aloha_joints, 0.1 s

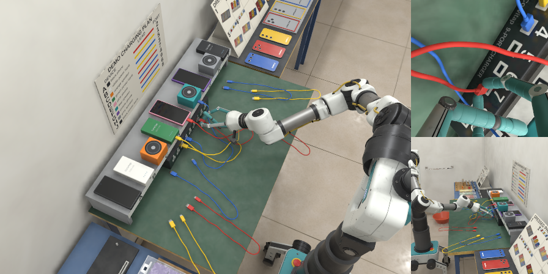R joints 23 52 -59 102 -13 -44 80, 667 -293 36, 84 -2 -55, 55 1 84, 40, tips 0 53 154, 12 4 200, -12 5 201. Torso joints 433. Base. Camera 223 572 1385, 25 -49 -83, -90 -44 -1
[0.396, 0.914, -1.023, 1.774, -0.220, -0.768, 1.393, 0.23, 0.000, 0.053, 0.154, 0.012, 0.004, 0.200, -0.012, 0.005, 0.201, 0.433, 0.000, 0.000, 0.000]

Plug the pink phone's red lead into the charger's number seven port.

[0.412, 0.904, -1.025, 1.754, -0.206, -0.760, 1.381, 0.14, 0.000, 0.053, 0.154, -0.003, 0.002, 0.196, 0.003, 0.002, 0.196, 0.433, 0.000, 0.000, 0.000]
